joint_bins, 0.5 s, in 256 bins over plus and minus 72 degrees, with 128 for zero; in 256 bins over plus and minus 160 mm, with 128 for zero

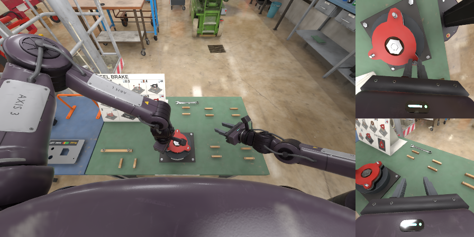R joints 75 87 -124 124 7 -6 -117, 433 -227 137, 64 50 -59, 61 -79 0, 46. L joints 99 15 -128 115 -54 -6 -111, 343 57 91, 0 0 -100, -90 44 0, 12. Torso joints 888. Base. Head 0 57. Camera 125 -3 705, 54 0 -84, 0 -100 0

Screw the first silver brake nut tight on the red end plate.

128 128 128 128 128 128 128 107 134 123 121 129 135 131 57 63 129 128 128 128 128 128
